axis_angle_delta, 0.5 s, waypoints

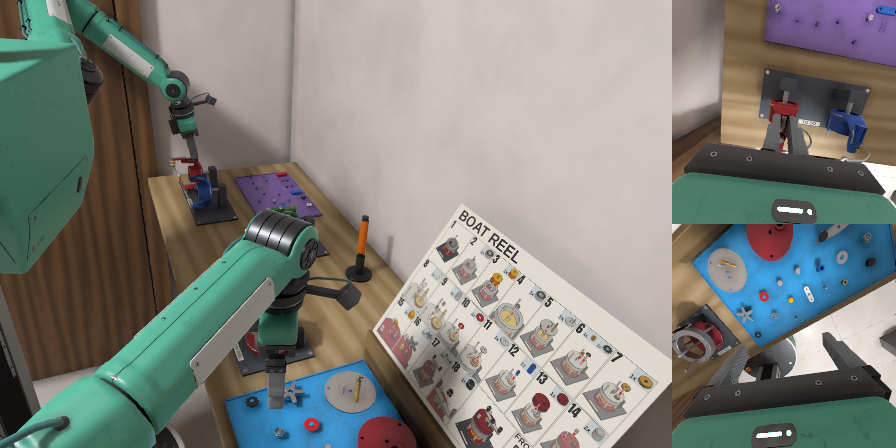R 518 -256 998, 0 0 -100, 0 -100 0, 110. L 227 653 933, 16 6 -99, 36 -93 0, 11. Base. Camera 530 -764 1536, 9 86 -50, 100 -6 8

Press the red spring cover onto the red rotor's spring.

right position: 0.0 0.0 0.0; rotation: 0.99 0.15 -0.06 0.1
left position: 0.2 0.0 0.8; rotation: 0.09 0.70 -0.71 0.2; gripper: 1.1
base: 0.0 -0.1 -0.1
